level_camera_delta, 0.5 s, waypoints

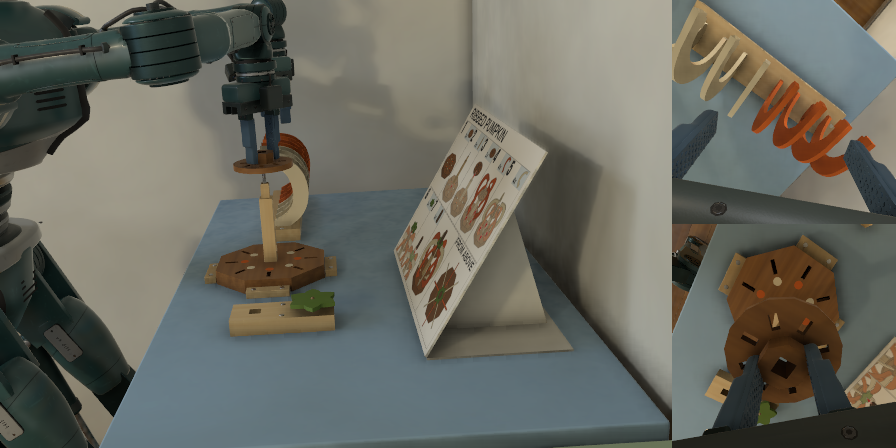R -136 243 1218, 1 100 -1, 69 0 72, 36. L -143 231 1582, -1 100 0, -43 0 90, 110. Base. Camera 455, -2 29 96, 100 6 0

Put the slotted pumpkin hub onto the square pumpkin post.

R501513501500500500466 L500500500 B500500500
